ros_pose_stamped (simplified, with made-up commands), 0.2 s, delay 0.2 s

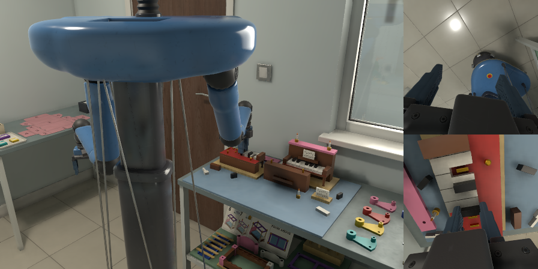R 599 -273 836, 0 0 -100, -87 50 0, 31. L 310 440 809, 0 0 -100, 30 -95 0, 94. Base. Camera -1043 -350 1563, 92 16 -37, 17 -99 -1
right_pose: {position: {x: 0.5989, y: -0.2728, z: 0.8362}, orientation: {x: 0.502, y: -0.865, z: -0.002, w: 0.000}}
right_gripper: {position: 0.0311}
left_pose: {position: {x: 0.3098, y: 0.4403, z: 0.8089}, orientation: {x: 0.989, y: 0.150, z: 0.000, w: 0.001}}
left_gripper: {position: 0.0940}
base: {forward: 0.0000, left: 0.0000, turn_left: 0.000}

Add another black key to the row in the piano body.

right_pose: {position: {x: 0.5991, y: -0.2728, z: 0.8349}, orientation: {x: 0.502, y: -0.865, z: -0.002, w: 0.000}}
right_gripper: {position: 0.0461}
left_pose: {position: {x: 0.3102, y: 0.4402, z: 0.8091}, orientation: {x: 0.989, y: 0.150, z: 0.000, w: 0.000}}
base: {forward: 0.0001, left: 0.0001, turn_left: 0.000}
